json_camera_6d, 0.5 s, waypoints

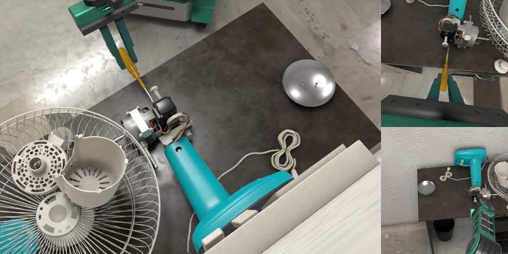R -146 -154 981, 22 63 74, -85 50 -17, 20. Camera 901, 0 -35 -94
{"arm": {"position": [-0.146, -0.154, 0.981], "rotation": [0.477, 0.593, -0.649, -0.851, 0.496, -0.172], "gripper": 0.020}}

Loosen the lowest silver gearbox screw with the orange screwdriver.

{"arm": {"position": [-0.154, -0.145, 0.972], "rotation": [0.476, 0.588, -0.654, -0.852, 0.494, -0.176], "gripper": 0.000}}
